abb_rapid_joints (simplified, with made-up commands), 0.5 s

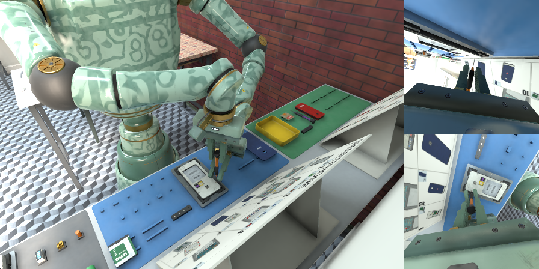R joints 78 2 -86 71 106 -106 -20, 483 34 124, 0 -1 -100, -85 -53 1, 17. L joints 47 38 -80 94 52 -10 3, 486 31 52, 46 -77 -45, 86 51 1, 16. Torso joints 370. Base. Camera 793 -236 542, -62 45 -64, 59 80 -1
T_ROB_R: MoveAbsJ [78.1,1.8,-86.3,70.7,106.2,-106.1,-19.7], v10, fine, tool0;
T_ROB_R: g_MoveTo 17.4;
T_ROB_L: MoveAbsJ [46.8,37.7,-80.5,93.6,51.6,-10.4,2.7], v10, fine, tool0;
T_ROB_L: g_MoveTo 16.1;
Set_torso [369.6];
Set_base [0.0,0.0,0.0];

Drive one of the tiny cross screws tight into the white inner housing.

T_ROB_R: MoveAbsJ [77.4,2.0,-86.3,70.4,105.3,-105.4,-20.4], v10, fine, tool0;
T_ROB_R: g_MoveTo 0.0;
T_ROB_L: MoveAbsJ [47.0,37.7,-80.5,93.9,52.0,-11.1,3.1], v10, fine, tool0;
Set_base [0.2,0.0,0.0];
